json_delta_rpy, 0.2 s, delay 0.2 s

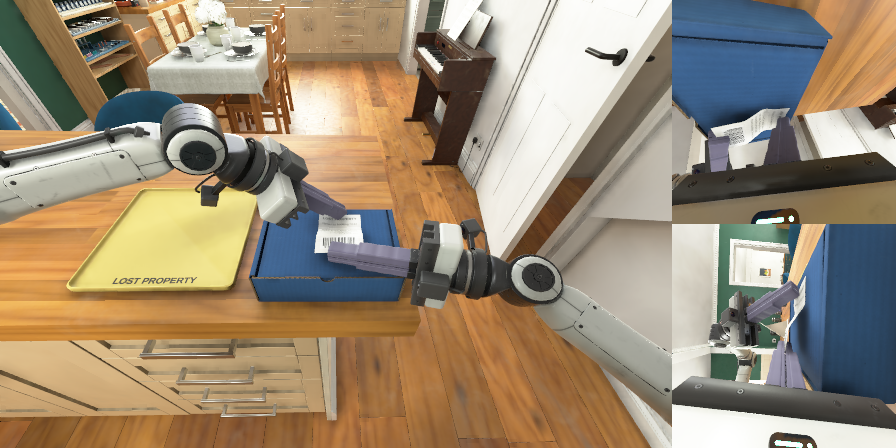R 421 -2 98, 25 97 -7, -11 -4 -99, 0. L 522 -3 91, 33 -62 -71, 94 30 17, 0. Base. Head 0 45. Camera 151 0 429, 71 0 -71, 0 -100 0

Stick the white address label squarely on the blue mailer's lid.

{"right": {"grip": 0.10}}
